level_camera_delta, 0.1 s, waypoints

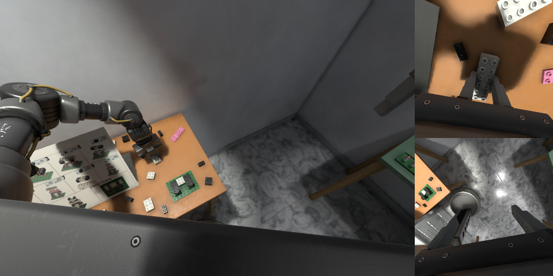R 381 216 213, 0 100 0, 100 0 8, 110. L -266 719 374, 0 100 0, 80 0 60, 30. Camera 738, 0 83 55, 100 0 0

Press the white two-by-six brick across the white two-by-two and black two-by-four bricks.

R500500499 L504489496499500500470
